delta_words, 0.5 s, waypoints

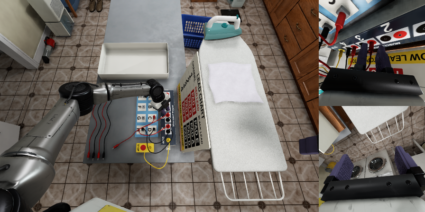R 417 372 19, 0 100 0, 96 0 -30, 94. L 32 767 273, 33 89 -33, 70 0 72, 21. Head 17 69. Camera 849, 0 93 36, 100 0 0

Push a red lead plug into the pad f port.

R right 0 L left 54 up 92 away 6 tipnear 7 ccw 10 tipleft 18 E501500
